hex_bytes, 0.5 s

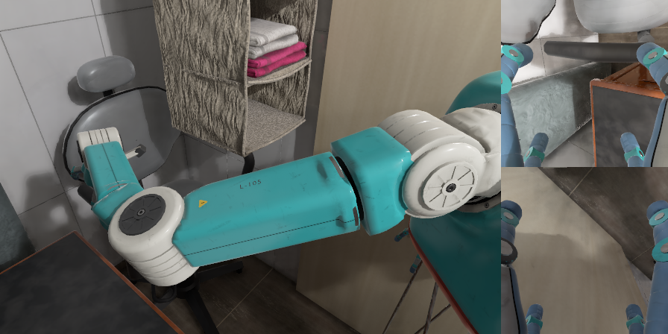R 478 720 621, 0 100 7, -75 -4 66, 126, tips 0 -73 123, 72 0 123, 0 72 123, -72 0 123. L -351 488 633, -35 78 52, 93 37 7, 113, tips 0 64 123, 63 0 123, 0 -63 123, -63 0 123. Camera 1438, 0 57 82, 100 0 0

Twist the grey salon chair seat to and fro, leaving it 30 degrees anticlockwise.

8257E4A348008008000008008008008008008008008008008008008006DE8D19BA8008008001A8800800800800800800800800800800800800
